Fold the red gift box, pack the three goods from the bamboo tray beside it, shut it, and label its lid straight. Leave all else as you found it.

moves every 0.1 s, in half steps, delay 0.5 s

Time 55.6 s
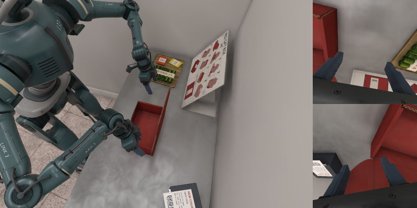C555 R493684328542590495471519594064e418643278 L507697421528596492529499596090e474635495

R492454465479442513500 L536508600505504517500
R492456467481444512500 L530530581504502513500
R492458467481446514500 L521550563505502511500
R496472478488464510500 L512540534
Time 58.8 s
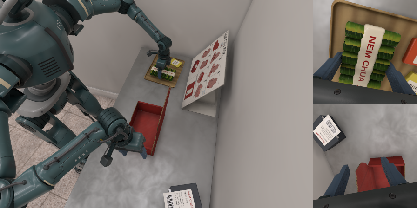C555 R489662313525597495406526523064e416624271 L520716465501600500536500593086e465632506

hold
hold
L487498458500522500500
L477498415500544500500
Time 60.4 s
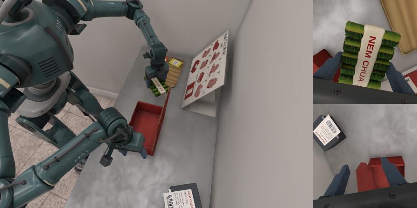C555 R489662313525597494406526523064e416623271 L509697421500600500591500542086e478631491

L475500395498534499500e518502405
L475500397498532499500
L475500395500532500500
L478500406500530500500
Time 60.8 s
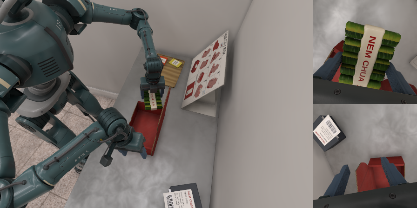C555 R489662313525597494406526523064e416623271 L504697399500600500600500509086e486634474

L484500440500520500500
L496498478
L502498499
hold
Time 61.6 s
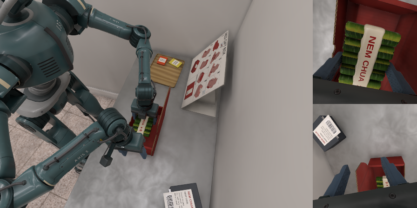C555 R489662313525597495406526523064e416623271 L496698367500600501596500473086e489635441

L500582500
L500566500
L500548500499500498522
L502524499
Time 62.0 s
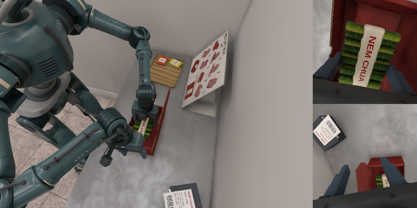C555 R489662313525597495406526523064e416623271 L497703367500600500596500473086e488637441

hold
hold
hold
hold
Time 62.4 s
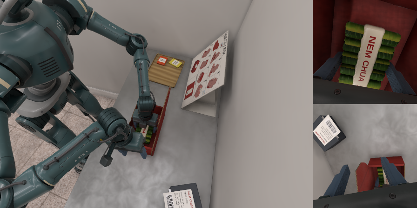C555 R489662313525597495406526523064e416623271 L497719367500600501596500473086e485645438

L499454502e514474511
L499408502500500500460e524452518
L502386512500498500460
L504398528501494502460
L513434563501484502466
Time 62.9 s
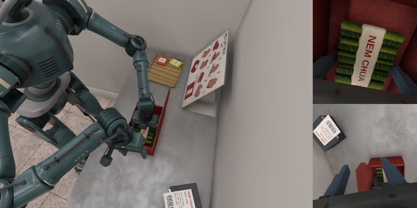C555 R489662313525597495406526523064e416623271 L497721367501600500596499473108e484646438

L518472595500476500500
L520492615500474500500
L522496617501472502500
L524496614501472502500e483484603
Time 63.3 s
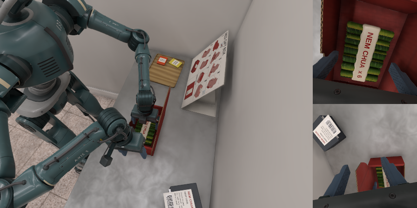C555 R489662312525597495406526523064e416623271 L497706368501600500596499474099e488639441

L525498613500472500500
L531498612500470500500
L537500610501470502500
L546500605501470502500
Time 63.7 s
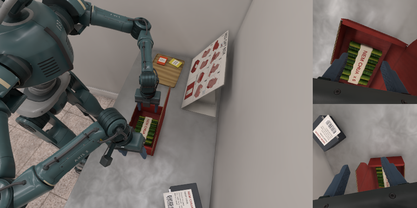C555 R489662313525597495406526523064e416623271 L500697385501600500599499488065e489635459

L550502604500470500500
L552502605500470500500
L552502605500470500500e471480548
L554502603500468500500
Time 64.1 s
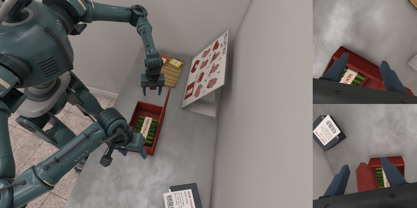C555 R489662313525597495406526523064e416623271 L505696409501600500600499509065e484632480

L553500601500470500500
L552502604500470500500
L552502604502470499500
L552502604502468499500
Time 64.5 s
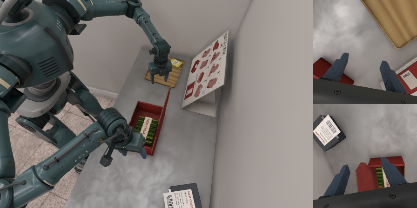C555 R489662313525597495406526523064e416623271 L515697431500600500595500530065e477629494

L552502604500468500500
L552502604499470498500
L551506600499470498500e508498493
L544528585502474499500e514502483
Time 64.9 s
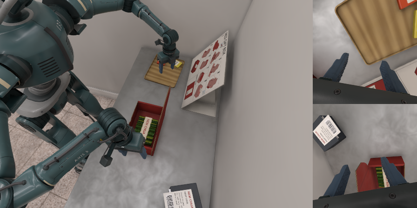C555 R489662312525597495406526523064e416623271 L526697453500600500586500551065e471626501

L534548565502480499500e520516475
R500500500498500501500 L519538534
hold
L502502499
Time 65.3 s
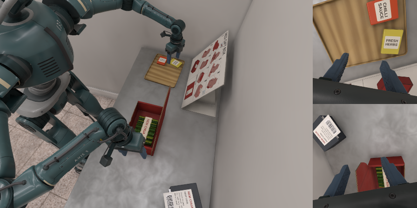C555 R489662313525597495406526523064e416623271 L537697475500600500573500569065e470626503

hold
hold
L501532498500498500500
L505562496
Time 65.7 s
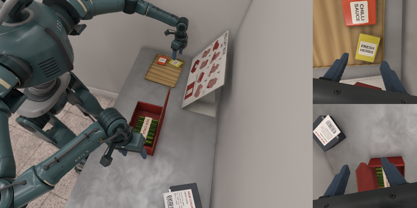C555 R489662312525597494406526523064e416624271 L544704489500600500562500579065e473628499

L503568497500498500500
L502552499
L500538500
L500530500
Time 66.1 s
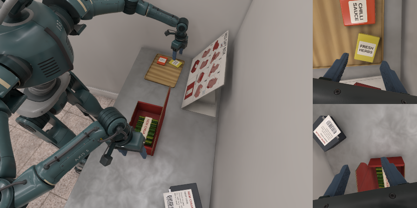C555 R489662313525597494406526523064e416624271 L544705489500600500562500578065e473628499

L500518500
hold
hold
L501500502500500500486
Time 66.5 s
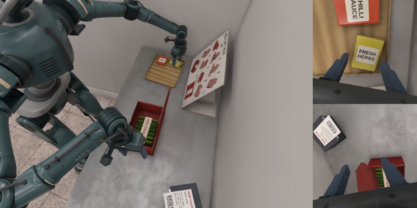C555 R489662313525597494406526523064e416624271 L545717489500600500561500579065e475634494

hold
hold
hold
hold
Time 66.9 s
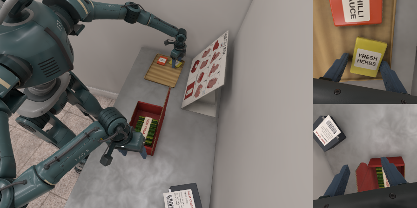C555 R489662313525597494406526523064e416624271 L545721488500600500561500579065e475636492

hold
L500496500
L500480500
L500462500
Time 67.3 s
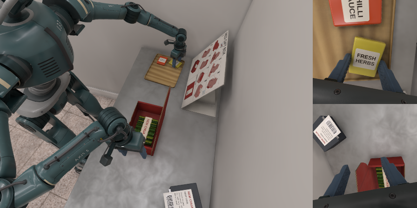C555 R489662313525597494406526523064e416624271 L545721489500600500561500579055e476636492

L500438500
L500422500
L500412500
L498416501
L498446499e496472514
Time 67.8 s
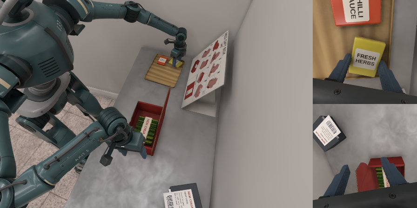C555 R489662313525597494406526523064e416624271 L545718489500600500561500579055e475636493

L500480500
hold
hold
hold
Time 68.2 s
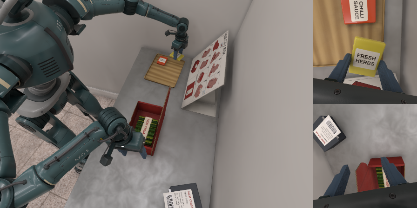C555 R489662313525597494406526523064e416624271 L545702489501600500561499579055e473629499

hold
L479500458500512500500
L458500416500524500500
L447498399500530500500
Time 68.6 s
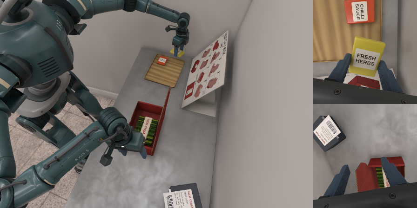C555 R489662313525597494406526523064e416623271 L545697489500600500561500579055e472626500

L447498401500530500500
L449500398501530502500
L448500396501530502500e511502488
L449500398501530502500e516502483
L449498400498530501500e517504480
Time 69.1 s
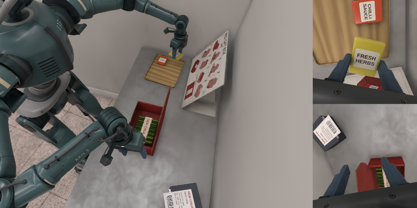C555 R489662313525597494406526523064e416623271 L541697480501600500567499574055e471626502

L449498400498528501500
L449500400500528500500
L446500397500530500500
L447500399500530500500
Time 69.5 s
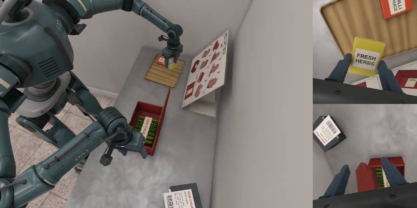C555 R489662313525597494406526523064e416623271 L530697459500600501582499558055e471626502

L449498400501530502500
L451500400501528502500e534510438
L455500397500528500500
L458500396500528500500
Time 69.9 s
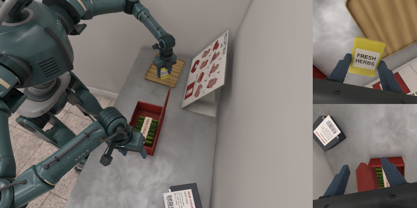C555 R489662313525597494406526523064e416623271 L519697438501600500592499540055e475628497

L464500394498526501500
L467500391498524501500
L470502392500524500500
L472502393499522498500
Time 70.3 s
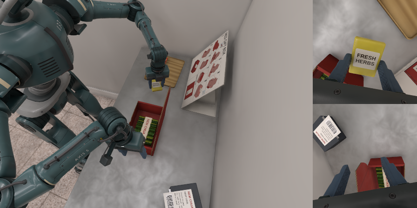C555 R489662313525597494406526523064e416623271 L509697417500600501598500519055e482631485

L474502391499522498500e508502395
L476502390500522500500e500500396
L474500391498524501500e493498393
L474500397498522501500
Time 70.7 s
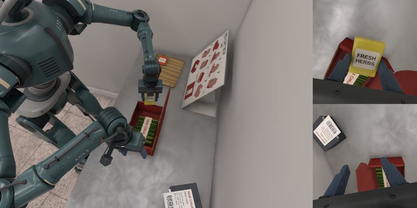C555 R489662313525597494406526523064e416623271 L501697394500600500600500500055e487634467

L485500436499514498500
L494500475
hold
hold
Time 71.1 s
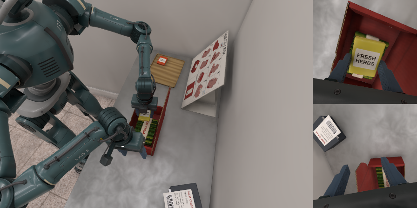C555 R489662313525597494406526523064e416623271 L495698371500600501599500483055e489635445

hold
hold
L502532501
L504564501
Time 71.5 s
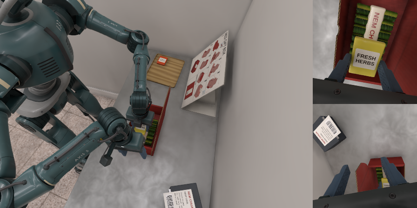C555 R489662312525597494406526523064e416623271 L492698357501600501596500473055e487635431

L504574499
L501562498
R500500500 L500548500
L500534500500500500512
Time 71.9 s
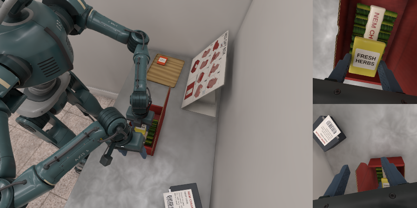C555 R489662313525597494406526523064e416623271 L492698357501600500596499473055e487635431

L500518500
hold
hold
hold
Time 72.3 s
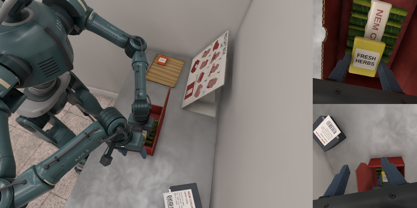C555 R489662313525597494406526523064e416623271 L492712357500600500596500473055e484641430

hold
L501454502498498501500
L502412508498498501519e525458520
L509406529498494501500e528454540
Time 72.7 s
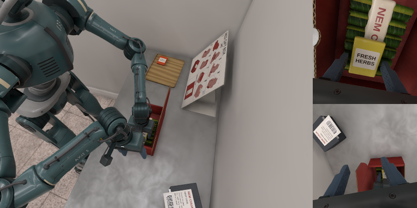C555 R489662313525597494406526523064e416623271 L492715357500600501596500473067e483644429

L513430557500486500500e525466562
L519460584500480500500
L523486598501476502500
L526498607501474502500
L526498607501474502500
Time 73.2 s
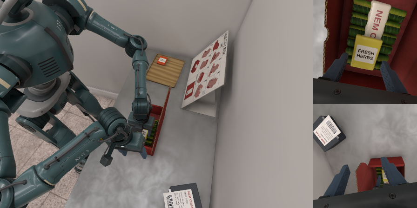C555 R489662313525597494406526523064e416623271 L493707358500600499596500474067e485640431

L524498610500472500500
L524500610500472500500
L523500606501472502500e478484594
L524500608502472501500
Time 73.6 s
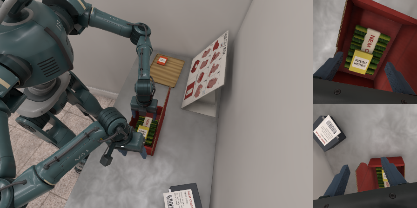C555 R489662313525597494406526523064e416623271 L496697373500600499599499486086e489635448

L524500608502470501500
L524500608500466500500
L522502608500464500500
L522504608500464500500
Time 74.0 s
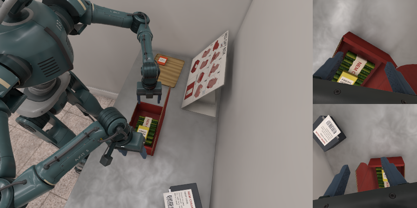C555 R489662313525597494406526523064e416623271 L501696396501600499600499506086e487634470

L522504608501464502500
L521504606501462502500
L522502608500462500500e452474556
L521502606500464500500e454474549
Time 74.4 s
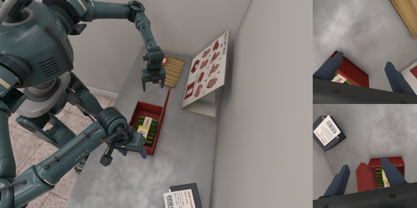C555 R489662313525597494406526523064e416623271 L506696419500600499596500528086e480631488

L522502608500464500500e456476542
L521504606500464500500
L522504608500462500500
L522502608500462500500
